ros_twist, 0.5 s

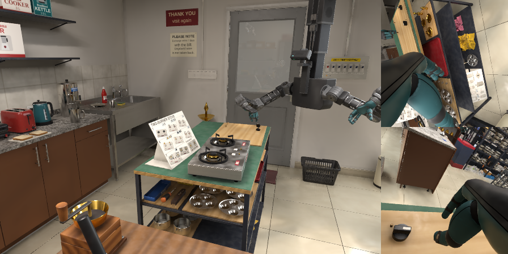R 558 -112 972, -16 13 -98, -18 97 15, 16, tips 15 25 125, 15 68 125, 6 44 74, -10 40 66. L 346 642 1105, 71 29 -64, -3 92 38, 96, tips 15 12 123, 21 -106 124, 4 -106 125, -13 -107 122. Base. Camera 2078 1531 1496, -46 -85 -26, -88 48 0

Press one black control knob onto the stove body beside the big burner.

right_twist: {linear: {x: -0.045, y: 0.010, z: -0.042}, angular: {x: -0.15, y: -0.27, z: 0.54}}
right_gripper: {position: 0.016}
right_thumb: {thumb_x: 0.000, thumb_y: 0.000, thumb_z: 0.000}
right_index: {index_x: 0.000, index_y: 0.000, index_z: 0.000}
right_middle: {middle_x: 0.000, middle_y: 0.000, middle_z: 0.000}
right_ring: {ring_x: 0.000, ring_y: 0.000, ring_z: 0.000}
left_twist: {linear: {x: 0.000, y: 0.000, z: 0.000}, angular: {x: 0.00, y: 0.00, z: 0.00}}
left_gripper: {position: 0.096}
left_thumb: {thumb_x: 0.000, thumb_y: 0.000, thumb_z: 0.000}
left_index: {index_x: 0.000, index_y: 0.000, index_z: 0.000}
left_middle: {middle_x: 0.000, middle_y: 0.000, middle_z: 0.000}
left_ring: {ring_x: 0.000, ring_y: 0.000, ring_z: 0.000}
cmd_vel: {linear: {x: 0.000, y: 0.000}, angular: {z: 0.000}}
